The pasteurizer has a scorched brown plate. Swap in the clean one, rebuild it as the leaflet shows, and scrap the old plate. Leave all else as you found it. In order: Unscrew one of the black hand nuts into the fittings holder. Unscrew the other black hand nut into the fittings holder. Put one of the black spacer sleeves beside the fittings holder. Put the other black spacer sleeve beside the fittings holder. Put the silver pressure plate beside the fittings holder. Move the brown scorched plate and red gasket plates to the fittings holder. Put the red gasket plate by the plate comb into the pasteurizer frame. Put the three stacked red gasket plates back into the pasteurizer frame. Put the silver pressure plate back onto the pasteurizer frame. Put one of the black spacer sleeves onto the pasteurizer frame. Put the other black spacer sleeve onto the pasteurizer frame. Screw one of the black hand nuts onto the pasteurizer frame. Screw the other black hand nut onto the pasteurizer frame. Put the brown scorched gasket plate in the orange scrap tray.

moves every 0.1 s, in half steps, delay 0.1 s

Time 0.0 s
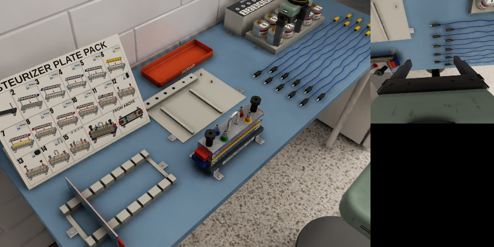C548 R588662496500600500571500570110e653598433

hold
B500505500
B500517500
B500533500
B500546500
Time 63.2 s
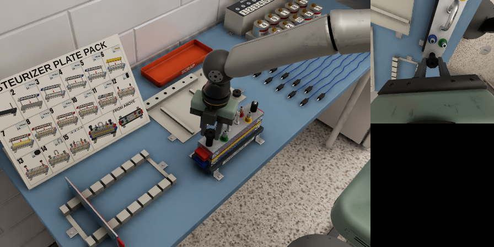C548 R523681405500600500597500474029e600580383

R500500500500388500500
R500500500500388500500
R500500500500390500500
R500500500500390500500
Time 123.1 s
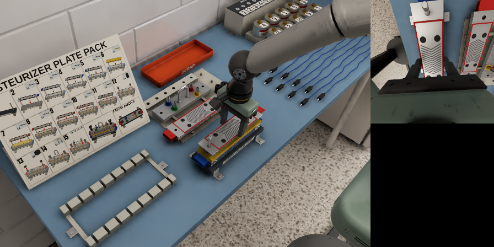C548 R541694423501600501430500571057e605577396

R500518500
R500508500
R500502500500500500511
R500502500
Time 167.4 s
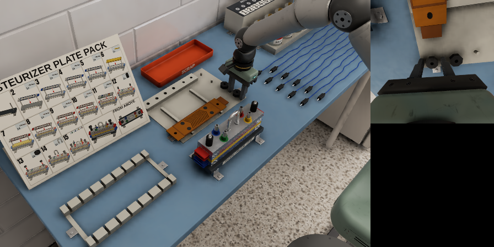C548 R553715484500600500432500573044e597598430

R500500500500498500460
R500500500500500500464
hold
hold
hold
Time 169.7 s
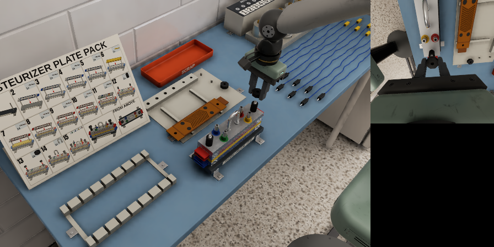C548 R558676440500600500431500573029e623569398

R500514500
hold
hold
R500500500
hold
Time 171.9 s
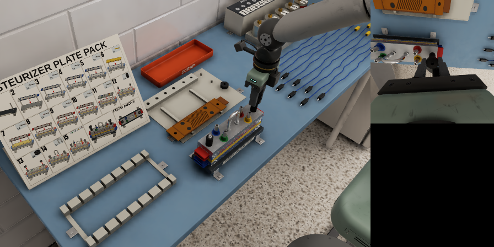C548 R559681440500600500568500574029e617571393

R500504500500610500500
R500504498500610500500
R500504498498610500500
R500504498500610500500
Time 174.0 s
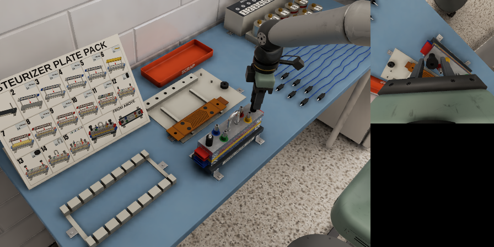C548 R559681440500600500508500400043e605577377

R498498500500384500500e522486529
R500498500500384500500
R500500498498384500500
R502500502500384500500
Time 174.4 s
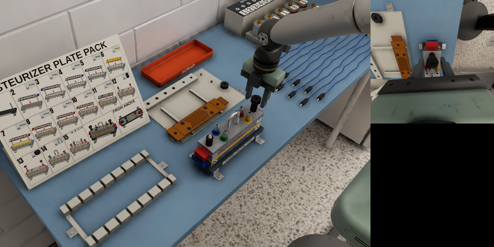C548 R558681440500600500582500443043e610573384

R500500502500386500500
R500500500500386500500
R500500500500384500500
R500500500500384500500e509496516
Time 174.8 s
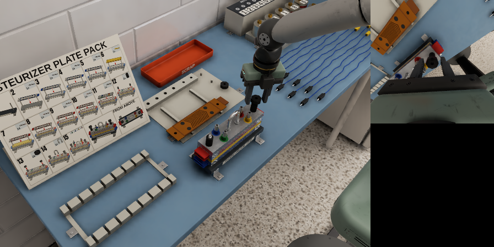C548 R559681440500600500596500528043e614571390

R500500500500384500500
R500500500500384500500
R500500500500384500500
R500500500500386500500
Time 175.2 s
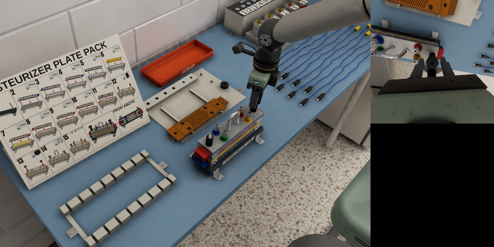C548 R559681440500600500538500593043e617570394

R500500500500386500500
R500500500500384500500
R500500500500384500500
R500500500500388500500e507500510
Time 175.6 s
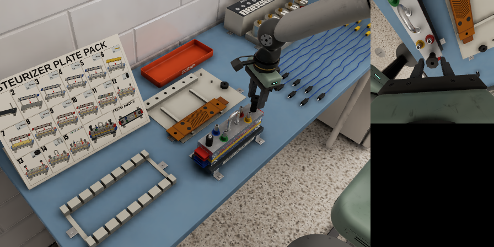C548 R559681440500600500452500588043e619570398

R500500500500408500500
R500500500500432500460
R500500500500462500460
R500500500500496500460
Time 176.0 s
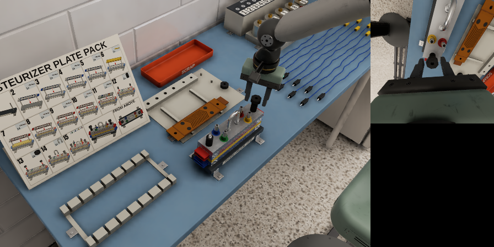C548 R559681440500600500406500535041e621570400

R500500498500546500500
R500500498500590500500
R500500498500608500500
R500500498500612500500
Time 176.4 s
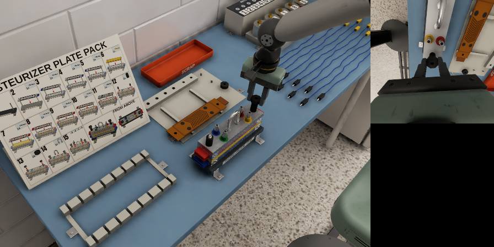C548 R559681440500600500421500561029e620570399

R500500500500612500500
R500500500500612500500e487502479
R500500500500610500500
R500500500500610500500
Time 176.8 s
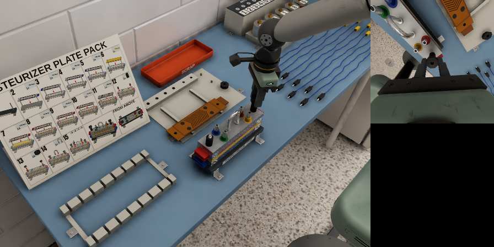C548 R559681440500600500495500600029e618570396

R500500500500612500500
R500500500500612500500
R500500500500610500500
R500500500500610500500
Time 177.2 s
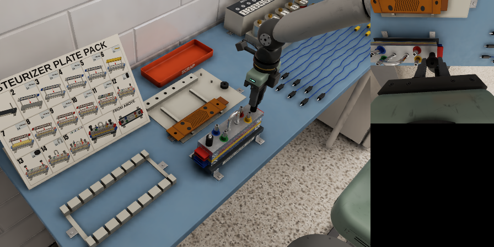C548 R559681440500600500572500569029e616571392

R500500500500610500500e483508475
R500500500500612500500
R500500500500612500500
R500500500500610500500
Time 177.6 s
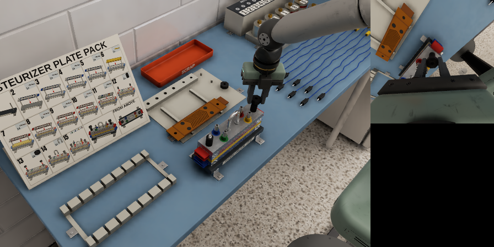C548 R559681440500600500600500491029e612572387

R500500500500610500500
R500500500500612500500e476514469
R500502500500612500500
R502502500500610500500
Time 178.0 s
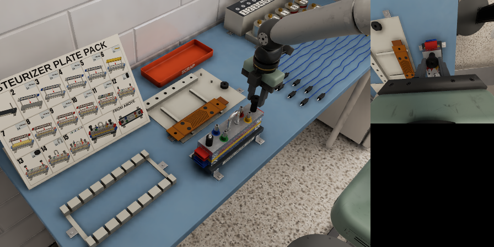C548 R559681440500600500558500419029e608574381

R502502500500610500500
R502502500500604500500
R502500500500562500500
R502500500500520500500
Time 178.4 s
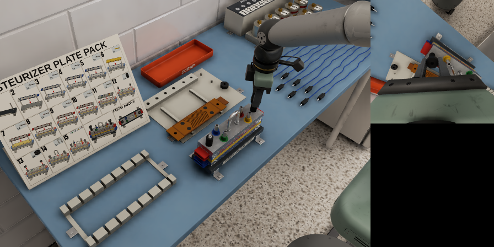C548 R559681440500600500479500402029e603578374

hold
hold
R502500498500498500514
R502500498498490500500e498500500
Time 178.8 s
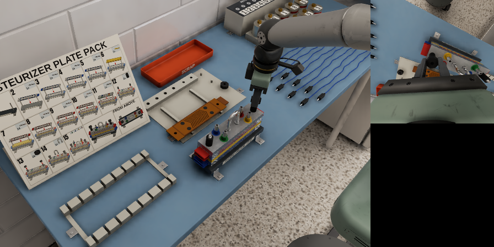C548 R559681440500600501470500405029e602579373

R500500500498450500500
R498502502500406500500
R500500502500388500500
R500500500500384500500
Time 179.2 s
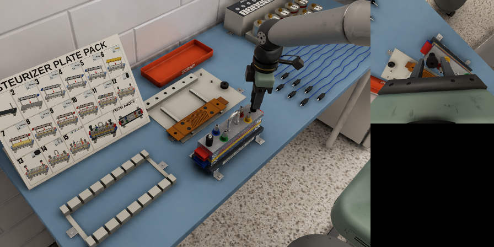C548 R559681440500600500507500400043e604577377

R500500500500384500500
R500498500500384502500
R500498500500384500500
R500500500500386500500
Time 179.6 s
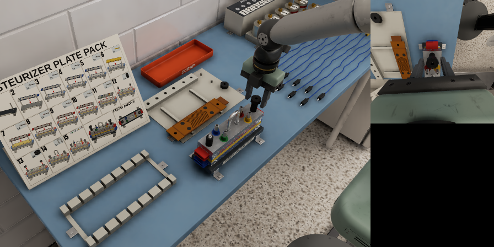C548 R559681440500600500582500443043e610573384

R500500500500384500500e513494519
R502500500500384500500
R500502498500384500500
R500500500500386500500
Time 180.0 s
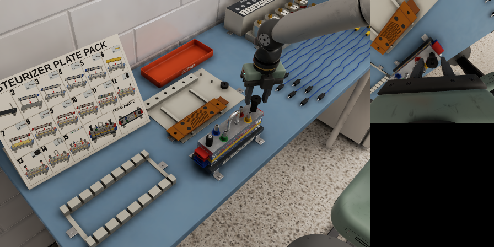C548 R559681440500600500596500529043e614571389

R500498500500386500500
R500500500500384498500
R500500500500384498500
R500500500500386500500
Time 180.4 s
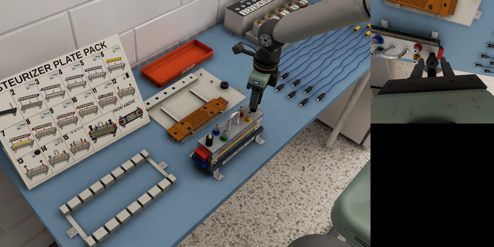C548 R559681440500600500538500593043e617571394

R500500500500386500500
R500500500500384500500e507500512
R500500500498384500500
R500500500498388500500
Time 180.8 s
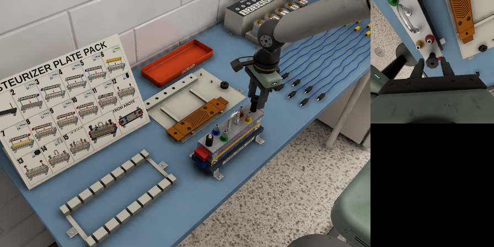C548 R559681440500600500452500588043e619570398

R500500502500408500500
R500500500500432500460
R500500500500464500460
R500500500500496500460
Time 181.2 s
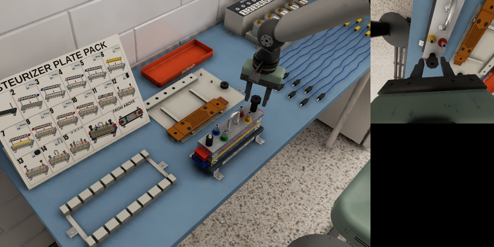C548 R559681440500600500406500535043e621570401

R500500500500546500490
R500500500500590500490
R500500500500608500490
R500500500500612500500e489502479
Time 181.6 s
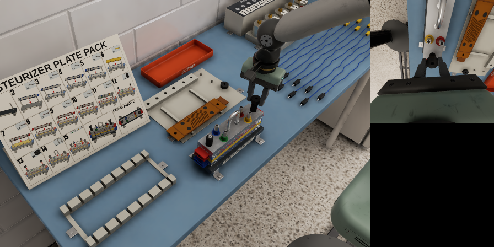C548 R559681440500600500421500561029e620570400

R500500500500610500500
R500500500500610500500
R500500500500612500500
R500500500500610500500
